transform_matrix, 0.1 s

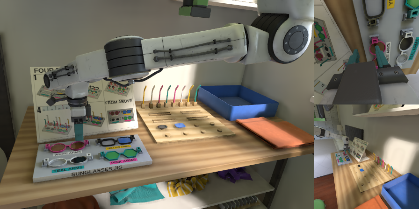R 624 510 56, 0 0 -100, -99 -15 0, 49. Base. Camera -172 419 508, 90 -23 -37, -21 -97 9
matrix: 0.150 -0.989 0.003 0.624 -0.989 -0.150 -0.001 0.510 0.002 -0.003 -1.000 0.056; gripper: 0.049
base: 0.000 0.000 0.000

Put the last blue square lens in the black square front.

matrix: 0.142 -0.990 0.004 0.634 -0.990 -0.142 -0.001 0.472 0.002 -0.004 -1.000 0.074
